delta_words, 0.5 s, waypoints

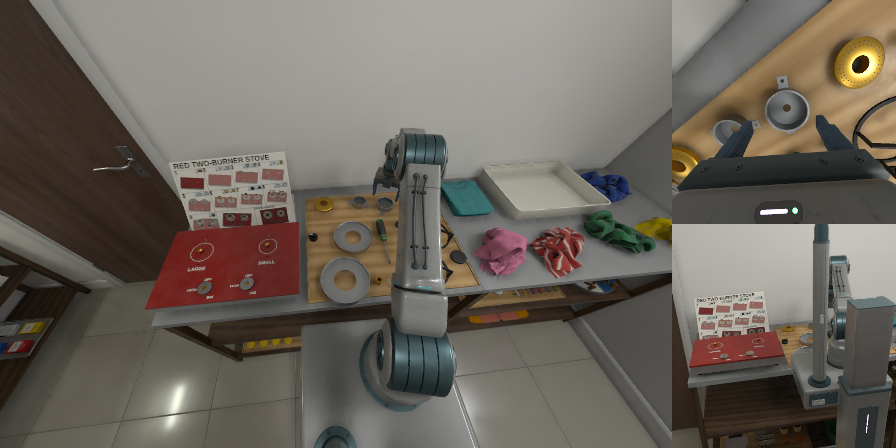R 216 680 715, -1 100 0, 91 0 -41, 90. Base. Camera 759, 0 78 63, 100 0 0

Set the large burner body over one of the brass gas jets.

R right 7 down 50 away 1 ccw 1 B500500500
